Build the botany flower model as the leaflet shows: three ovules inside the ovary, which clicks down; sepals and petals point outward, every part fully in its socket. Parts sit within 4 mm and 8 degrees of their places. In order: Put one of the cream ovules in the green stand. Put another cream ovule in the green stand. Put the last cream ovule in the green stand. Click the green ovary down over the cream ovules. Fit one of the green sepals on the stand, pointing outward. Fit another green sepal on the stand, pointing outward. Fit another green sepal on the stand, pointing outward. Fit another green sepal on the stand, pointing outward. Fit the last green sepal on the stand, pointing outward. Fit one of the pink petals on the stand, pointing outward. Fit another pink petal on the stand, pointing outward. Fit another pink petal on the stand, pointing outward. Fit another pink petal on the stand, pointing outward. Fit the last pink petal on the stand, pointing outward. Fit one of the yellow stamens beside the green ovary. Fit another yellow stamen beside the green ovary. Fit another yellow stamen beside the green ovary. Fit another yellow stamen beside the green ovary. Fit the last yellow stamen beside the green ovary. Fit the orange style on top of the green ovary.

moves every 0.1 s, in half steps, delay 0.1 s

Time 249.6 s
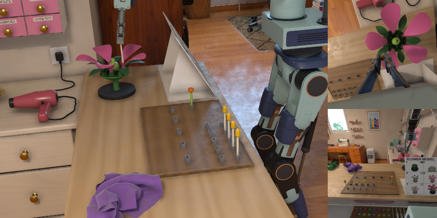C525 R450620679485599498489500599012e544524669

R433510578
R450528559
R469542536
R484542517
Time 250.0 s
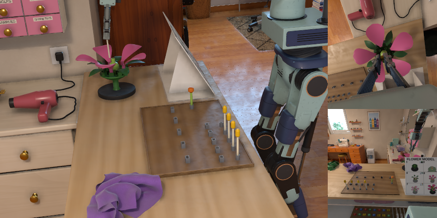C525 R435623697486599498489500599012e531542684

R492534503
R498522499
R501514498
R500508500
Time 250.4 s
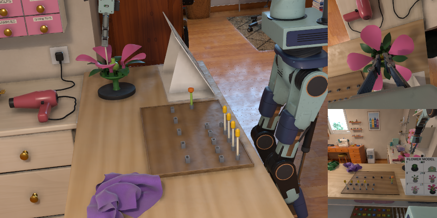C525 R434629698485599498489500599012e530545684

R500506500
R500504500
R500504500
hold
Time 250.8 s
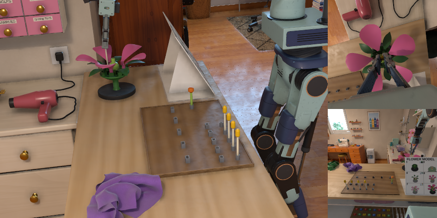C525 R434631698485599498489500599012e530545684

hold
hold
hold
R497500501
R497504503
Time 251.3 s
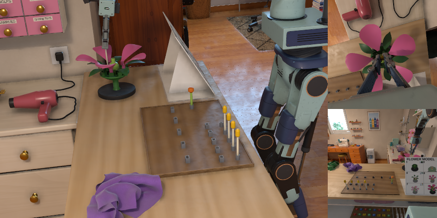C525 R434631698484599498489500599012e530545684

R497508503
R499512502
R500512500
R500512500
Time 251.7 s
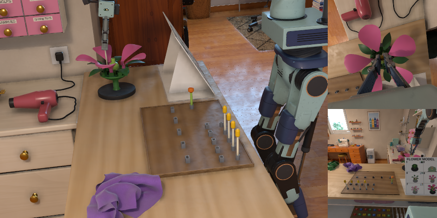C525 R433633699485599498489500599012e529547684

R500512500
R500512500
R500510500
R500510500
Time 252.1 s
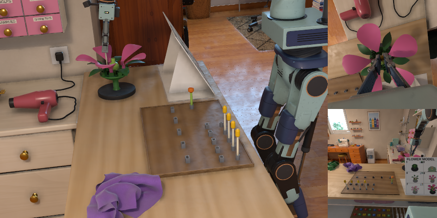C525 R433636699485599498489500599012e529548684

hold
hold
R500504500501500498510
R500504500501500498508
